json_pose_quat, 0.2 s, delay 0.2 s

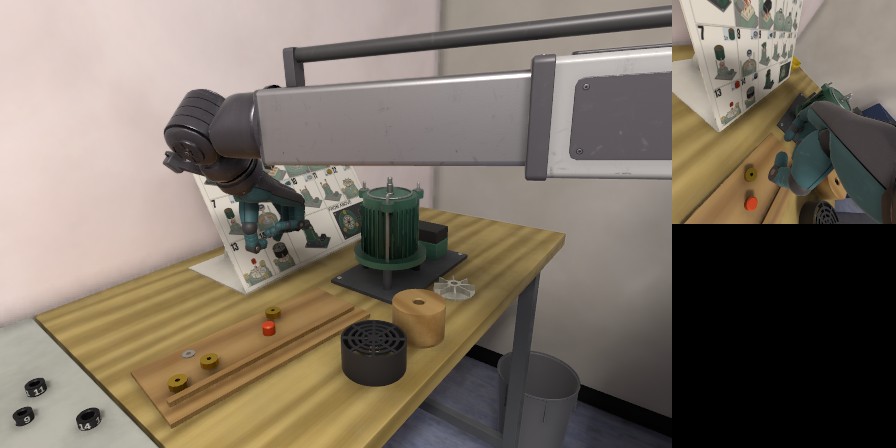R 761 69 941, 0 -2 -100, 7 -100 2, 5, tips 17 31 104, 18 65 105, 7 36 86, -9 31 79, -18 32 70. Base. Camera 296 501 1194, 58 -74 -33, -80 -60 -4
{"arm": {"position": [0.761, 0.069, 0.941], "rotation": [0.012, 0.999, 0.033, 0.001], "gripper": 0.005, "thumb": [0.017, 0.031, 0.104], "index": [0.018, 0.065, 0.105], "middle": [0.007, 0.036, 0.086], "ring": [-0.009, 0.031, 0.079], "little": [-0.018, 0.032, 0.070]}, "base": [0.000, 0.000, 0.000]}

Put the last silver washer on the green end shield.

{"arm": {"position": [0.775, 0.162, 0.906], "rotation": [0.010, 0.997, 0.073, -0.001], "ring": [-0.009, 0.031, 0.078], "little": [-0.018, 0.033, 0.070]}}
